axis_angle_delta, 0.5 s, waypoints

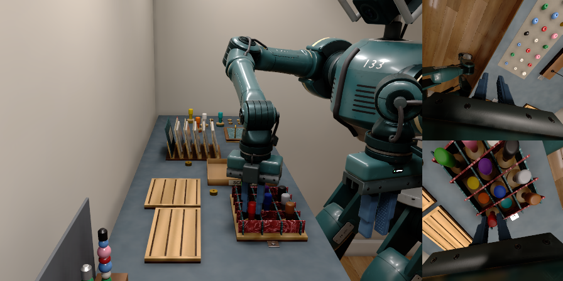R 421 102 65, -1 -1 -100, -82 58 0, 19. L 330 363 152, 1 0 -100, 100 1 1, 20. Base. Camera 738 783 466, -29 -90 -32, -95 30 2

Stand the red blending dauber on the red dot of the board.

right position: 0.0 0.0 -0.2; rotation: 0.94 0.34 0.08 0.8; gripper: 3.2
left position: 0.0 0.0 0.0; rotation: 0.32 0.95 -0.06 0.7
base: 0.0 0.0 0.0
